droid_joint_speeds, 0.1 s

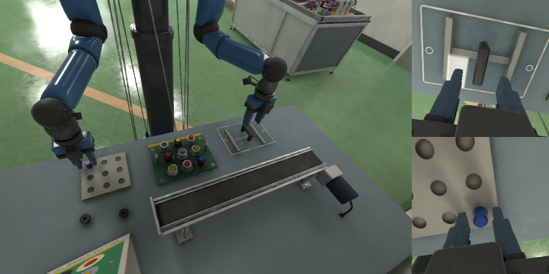R joints 14 -13 96 0 -84 -22, 342 -280 37, 0 0 -100, 13 -99 0, 32. L joints 25 -15 112 0 -97 -18, 314 328 112, -1 0 -100, 13 -99 -1, 46. Torso joints 831. Base. Camera 754 -46 614, -59 26 -76, 26 96 12

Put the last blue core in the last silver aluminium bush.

[0.00, 0.00, 0.00, 0.00, 0.00, 0.00, 0.98, 0.00, 0.00, 0.00, 0.00, 0.00, 0.00, 0.51, 0.000, 0.000, 0.000, 0.00]
